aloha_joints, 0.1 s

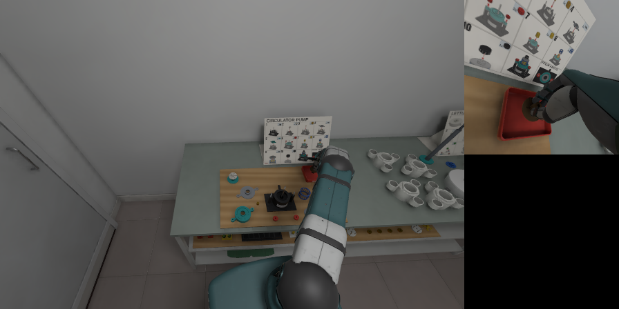R joints 39 83 49 11 0, 645 -455 854, 0 0 -100, 78 -63 0, 7, tips 15 33 125, 24 55 126, 6 55 125. Torso joints 787. Camera 18 158 1739, 67 -12 -73, -18 -98 0
[0.681, 1.450, 0.862, 0.187, -0.006, 0.07, 0.015, 0.033, 0.125, 0.024, 0.055, 0.126, 0.006, 0.055, 0.125, 0.787]

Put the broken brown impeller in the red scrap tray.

[0.680, 1.510, 0.799, 0.187, -0.006, 0.00, 0.016, 0.042, 0.122, 0.023, 0.049, 0.124, 0.006, 0.052, 0.124, 0.787]
